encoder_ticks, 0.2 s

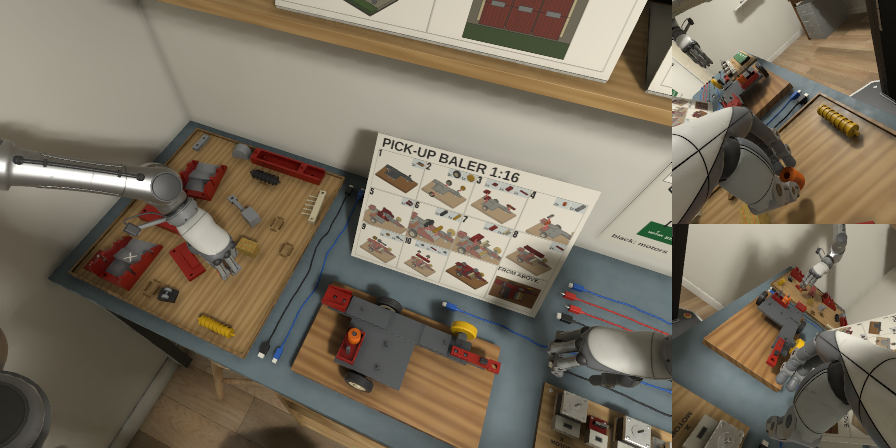R joints 53 55 -45 89 108 -81 -65, 632 -248 149, 0 1 -100, -23 97 1, 40, tips 14 23 134, 25 79 135, 6 79 135, -11 79 131. L joints 49 94 -80 115 129 -41 -82, 424 419 63, 1 0 -100, -7 100 0, 16, tips 16 -34 134, 25 -66 135, 6 -67 135, -11 -45 63. Torso joints 808. Base. Camera 274 -42 852, 42 35 -84, 61 -79 -2
2656,2671,1540,3063,3274,1122,1304,40,14,23,134,25,79,135,6,79,135,-11,79,131,2606,3116,1141,3361,3510,1586,1110,16,16,-34,134,25,-66,135,6,-67,135,-11,-45,63,808,0,0,2048

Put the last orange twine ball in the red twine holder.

2658,2671,1541,3063,3275,1121,1306,40,14,23,134,25,79,135,6,79,135,-11,80,131,2671,3106,1122,3440,3443,1590,1217,2,17,-43,132,25,-61,134,7,-62,134,-11,-45,61,805,0,0,2048
